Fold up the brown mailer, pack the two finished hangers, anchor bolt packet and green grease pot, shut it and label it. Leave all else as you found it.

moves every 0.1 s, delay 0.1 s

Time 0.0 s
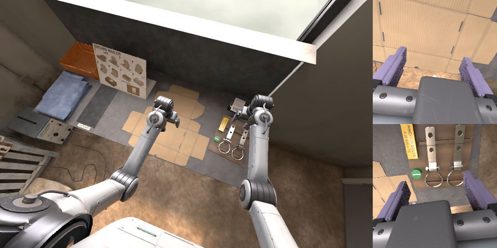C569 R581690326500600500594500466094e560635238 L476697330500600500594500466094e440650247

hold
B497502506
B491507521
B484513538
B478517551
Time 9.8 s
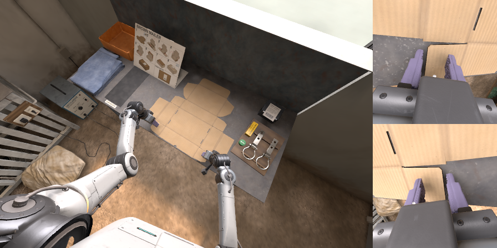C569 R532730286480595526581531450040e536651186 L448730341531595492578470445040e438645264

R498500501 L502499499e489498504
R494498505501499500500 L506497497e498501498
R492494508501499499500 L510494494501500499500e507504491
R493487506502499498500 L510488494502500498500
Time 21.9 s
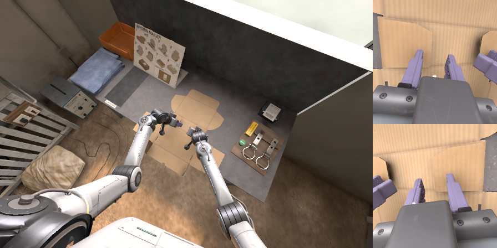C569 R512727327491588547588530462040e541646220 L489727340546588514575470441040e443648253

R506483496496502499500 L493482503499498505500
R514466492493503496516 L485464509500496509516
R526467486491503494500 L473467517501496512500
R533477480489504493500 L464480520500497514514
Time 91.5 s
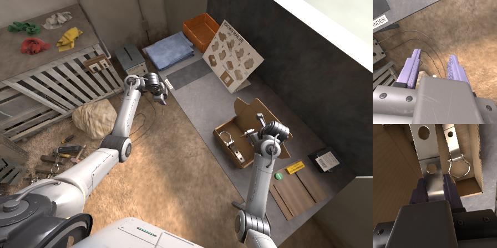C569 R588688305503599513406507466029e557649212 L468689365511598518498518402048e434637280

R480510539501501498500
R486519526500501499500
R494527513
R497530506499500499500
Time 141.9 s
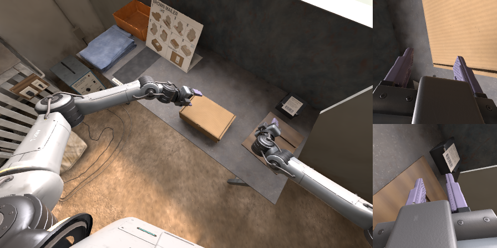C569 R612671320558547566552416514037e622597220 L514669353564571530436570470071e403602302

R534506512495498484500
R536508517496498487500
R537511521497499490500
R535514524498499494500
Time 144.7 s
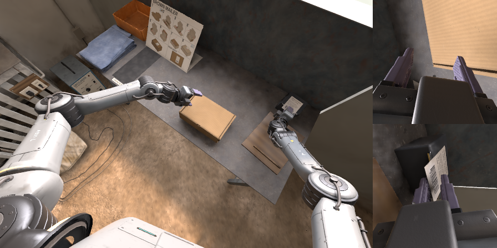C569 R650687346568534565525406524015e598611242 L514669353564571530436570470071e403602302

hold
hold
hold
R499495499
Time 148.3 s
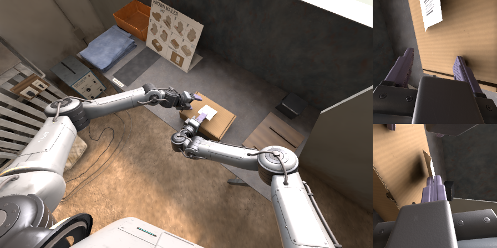C569 R525671331557534575521406527000e567609260 L515679353564571530436570470070e406607301

hold
hold
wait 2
R501500499
hold
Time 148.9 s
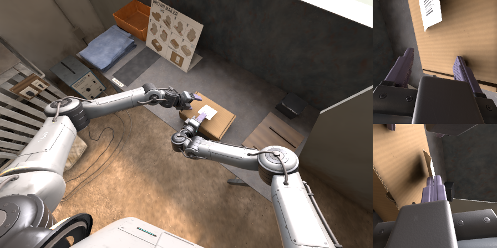C569 R525671331557534575521406527000e567609260 L515679353564571530435570470070e405607301

R501500500
hold
hold
R500511500
R500521500
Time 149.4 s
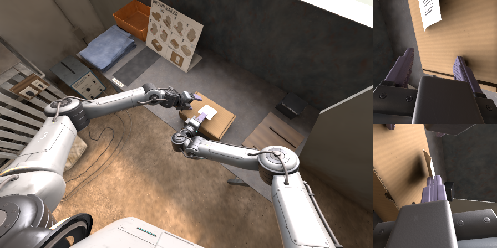C569 R525671331557534575521406527000e567609260 L515679353564571530435570470070e405607301

R499523499
R500520499
R500517500
R500512500500500500513
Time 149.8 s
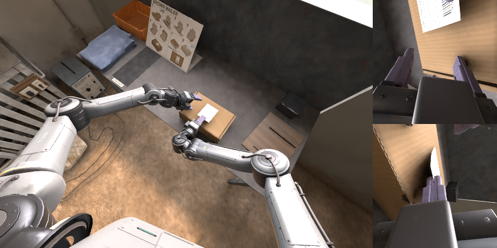C569 R525680331557534575520406527000e563613258 L515679353564571530436570470070e405607301

R500506499
hold
hold
hold
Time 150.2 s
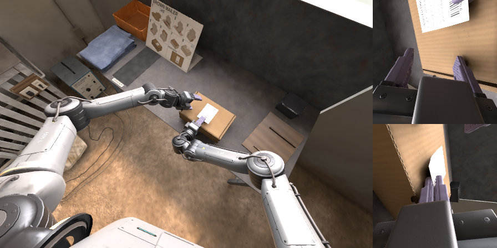C569 R525683331557534575520406527011e561615258 L515679353564571530436570470070e405607301

R500502499
hold
R500500499
R500499499
R500497499
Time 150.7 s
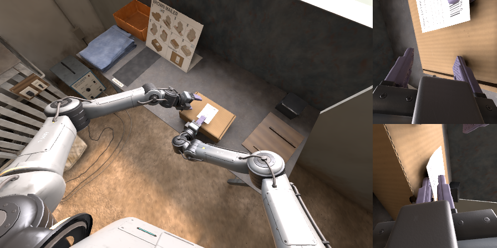C569 R525683331557533575520406527013e561615258 L515679353564571530435570470070e405607301

R500497499
R500498500
R500499499
R496499493
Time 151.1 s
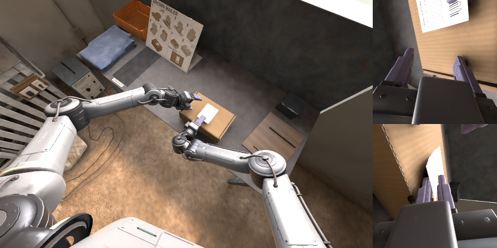C569 R525682331557534575520406527013e562614258 L515679353564571530436570470070e405607301

R491498487
R488490484
R488482484
R493486490
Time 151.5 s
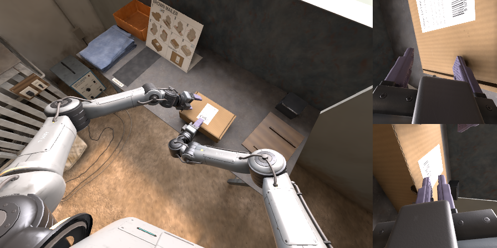C569 R521678325557534575520406527013e562613259 L515679353564571530436570470070e405607301

hold
hold
hold
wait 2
R505500507494500504497
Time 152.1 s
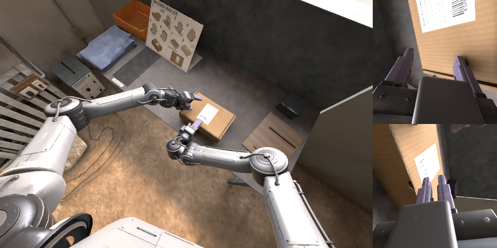C569 R520676324557534575520406527013e562612260 L515679353564571530436570470070e405607301

R511499514488500509495
R515498518487500510500
R513498518487500510500
R513498517487500510496
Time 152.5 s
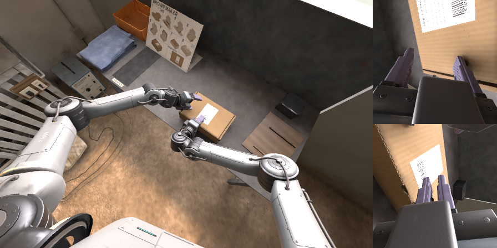C569 R523676329553550569530413540011e570616254 L515679353564571530435570470070e405607301

R514498517488499509493
R515498518488499509500
R516500520488500509500
R520506525491500508500
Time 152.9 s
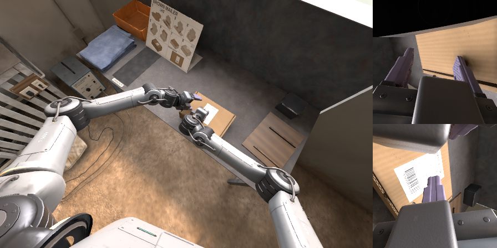C569 R529675337544570557542428556000e572626245 L515679353564571530435570470070e405607301

R523512529494500505500
R520516525497500503500
R513517519
R507515510
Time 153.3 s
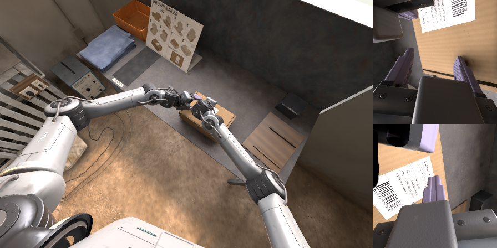C569 R538680348537579549548439563000e565629244 L515679353564571530436570470070e405607301

R503512504
R501507500
R500503498
R495503491
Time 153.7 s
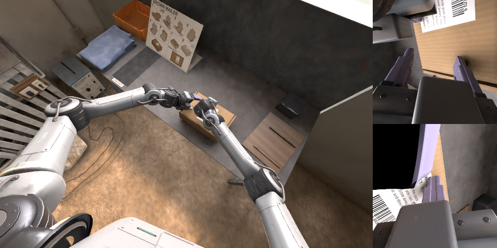C569 R540684351537579549548439563000e563628245 L515679353564571530436570470070e405607301

R489504484
R485504479
R483504477
R484504477
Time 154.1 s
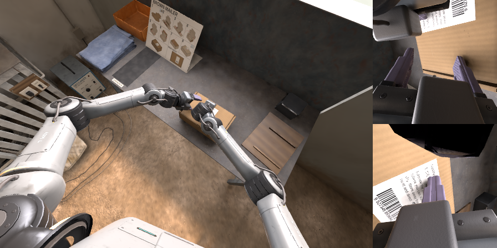C569 R537684346537578550547438562000e565630243 L515679353563571529435570470070e405607300

R484504478
R484504478
R484504478
R484504478
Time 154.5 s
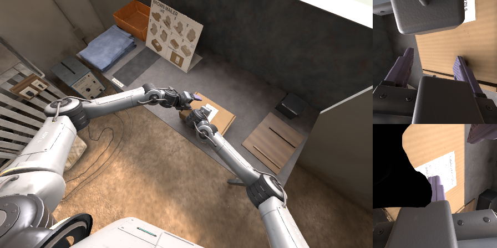C569 R531685338537578550547438562000e566632240 L515679353563571529435570470070e405607301

R485504479
R490504486
R495504493
hold
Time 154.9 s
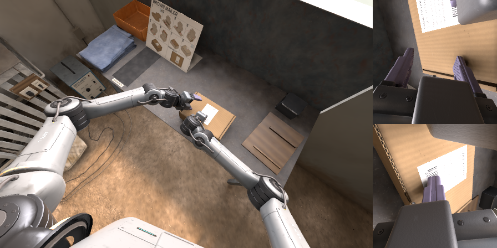C569 R526685332538578550547437562000e567633239 L515679353563572529435570470070e405607301

hold
R507487488504501498527 L495488499
R519472479509502496540 L489474499501500499507
R534473477510504497540 L479474498
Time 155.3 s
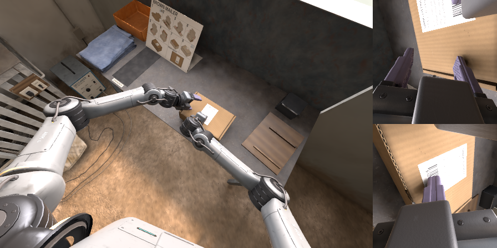C569 R527683330539576552547435560000e571632239 L514677353563572529435570470071e404606301

R543482477509505499540 L469483497500501499511
R545487474508505501540 L462489494
R545487473509505501540 L461490494500500500507
R546487475509506500537 L462490495
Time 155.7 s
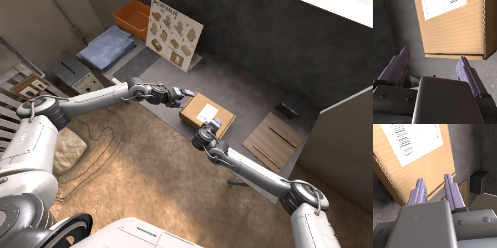C569 R543674319544567560549427547040e592623235 L501668351564571529436571470082e391600297

R547486476509506500539 L463490496500500500505
R546486475509505500500 L462490496
R543488476508505500500 L464492495
R527493485505503500500 L478495497
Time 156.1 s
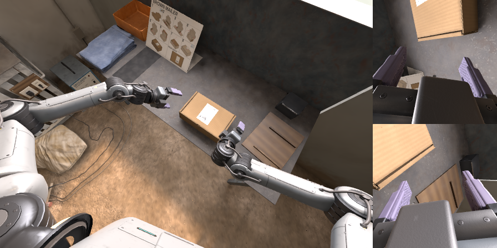C569 R563668307548559565552421532094e611605232 L484663349564571530436571470094e378593290

R509497496
R501499501500501500500
L500500500
hold
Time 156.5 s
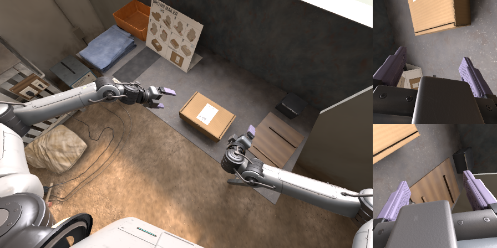C569 R570666304550556566553420527094e616597231 L478662348564571530436571470094e374591287

hold
hold
hold
hold
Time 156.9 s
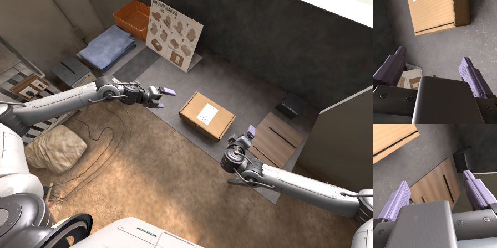C569 R570666304550556566553420527094e616598231 L478662348564571530436571470094e374591287

hold
hold
hold
hold
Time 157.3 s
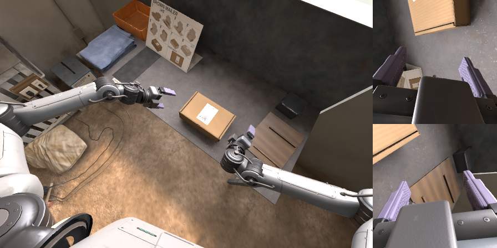C569 R570666304550556566553420527094e616598231 L478662348564571530436571470094e374591287

done
